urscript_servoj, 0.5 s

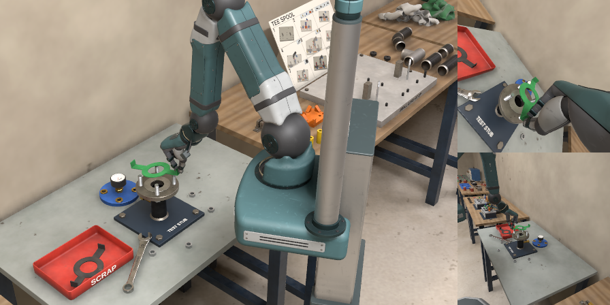R joints 32 31 143 -32 -14, 398 -207 213, -5 -14 -99, 93 -37 0, 0, tips 15 35 125, 17 48 124, 6 45 62. Torso joints 816. Base. Camera -112 1333 1333, 19 -81 -55, -97 -23 0
servoj([0.5671, 0.5467, 2.4917, -0.5559, -0.2415])
rq_move(255)
set_thumb([0.015, 0.035, 0.125])
set_index([0.017, 0.048, 0.124])
set_middle([0.006, 0.045, 0.062])
set_torso([0.816])
set_base([0.000, 0.000, 0.0000])

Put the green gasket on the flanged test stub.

servoj([0.5689, 0.5967, 2.4814, -0.5966, -0.2435])
set_thumb([0.019, 0.044, 0.122])
set_index([0.018, 0.039, 0.121])
set_middle([0.006, 0.045, 0.063])
set_base([0.000, 0.000, -0.0001])
